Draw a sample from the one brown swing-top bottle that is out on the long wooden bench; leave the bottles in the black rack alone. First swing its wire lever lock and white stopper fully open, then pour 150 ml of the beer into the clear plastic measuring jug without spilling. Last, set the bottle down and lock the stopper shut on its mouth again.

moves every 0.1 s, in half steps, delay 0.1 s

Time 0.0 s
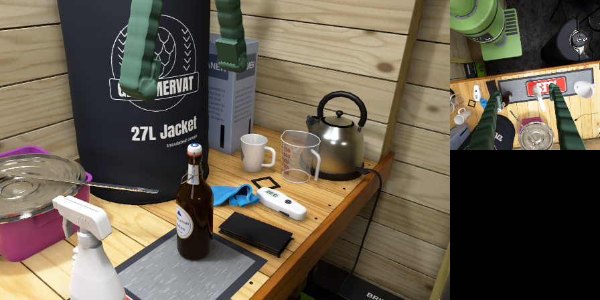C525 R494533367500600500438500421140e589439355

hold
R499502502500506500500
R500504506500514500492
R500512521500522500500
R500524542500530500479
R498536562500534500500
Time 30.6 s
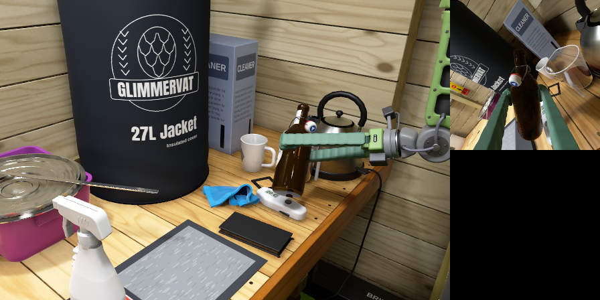C525 R548607478416530546553567553075e617485440

hold
hold
hold
hold
hold
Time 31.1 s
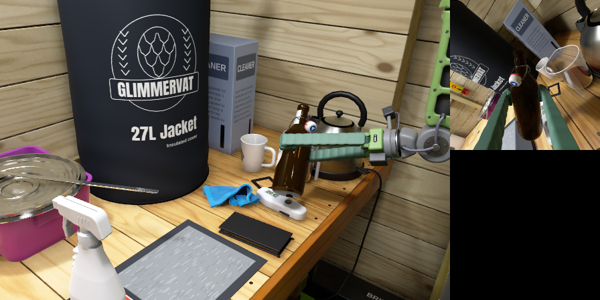C525 R548607478416530546553567553075e617485440

hold
hold
hold
hold
hold
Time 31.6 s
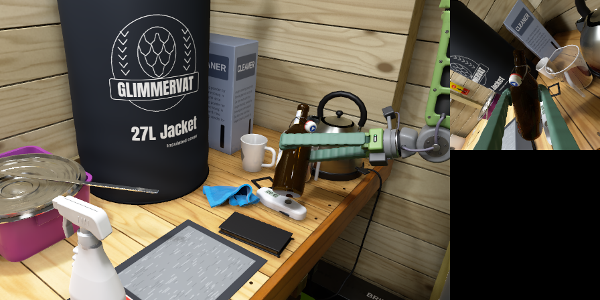C525 R548607478416530546553567553075e617485440

hold
hold
hold
hold
hold
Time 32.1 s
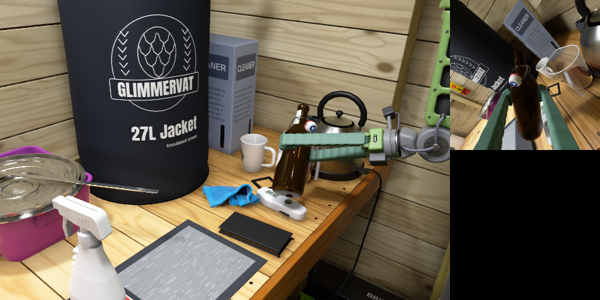C525 R548607478416530546553567553075e617485440

hold
hold
hold
hold
hold
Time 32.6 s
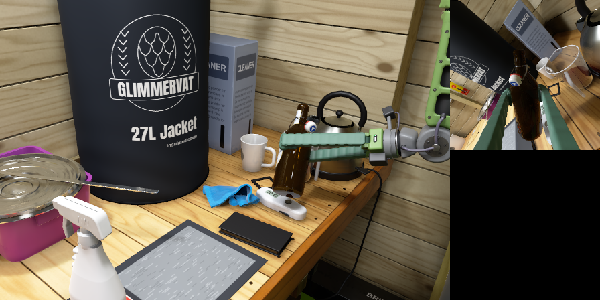C525 R548607478416530546553567553075e617485440

hold
hold
hold
hold
hold
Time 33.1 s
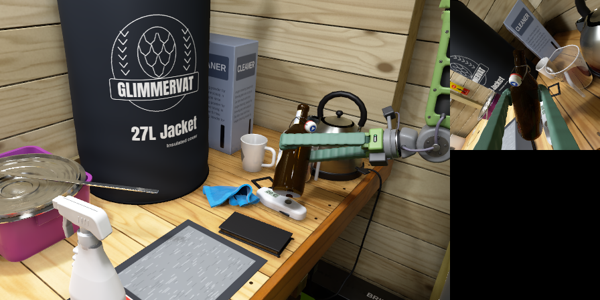C525 R548607478416530546553567553075e617485440

hold
hold
hold
hold
hold
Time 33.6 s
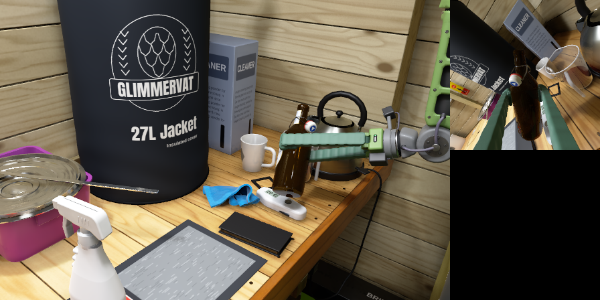C525 R548607478416530546553567553075e617485440

hold
hold
hold
hold
hold
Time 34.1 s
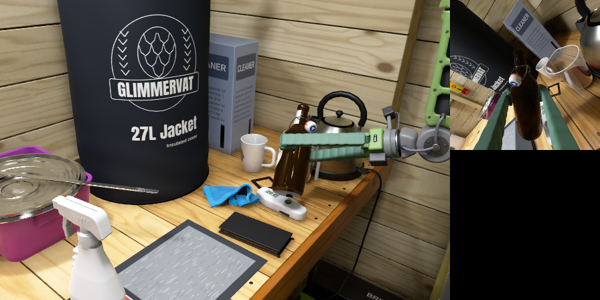C525 R548607478416530546553567553075e617485440

hold
hold
hold
hold
hold
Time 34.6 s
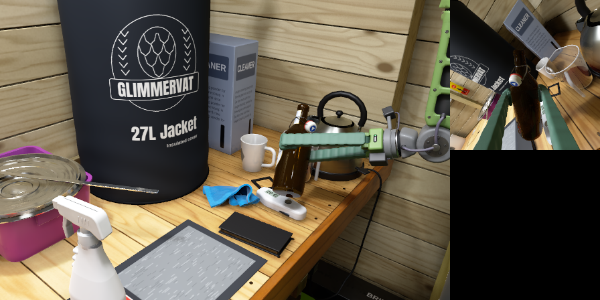C525 R548607478416530546553567553075e617485440

hold
hold
hold
hold
hold
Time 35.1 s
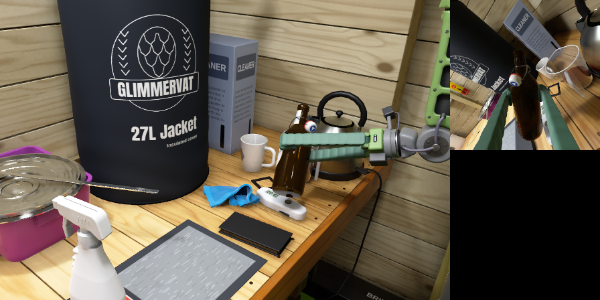C525 R548607478416530546553567553075e617485440

hold
hold
hold
hold
hold
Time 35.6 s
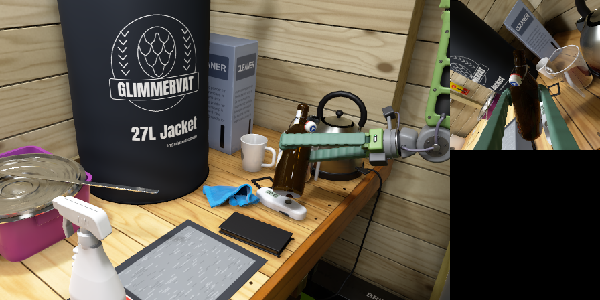C525 R548607478416530546553567553075e617485440

hold
hold
hold
hold
hold
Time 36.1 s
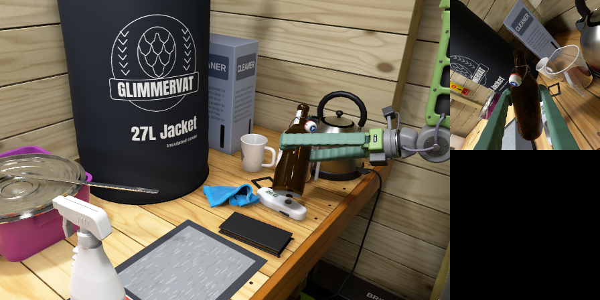C525 R548607478416530546553567553075e617485440

hold
hold
hold
hold
hold
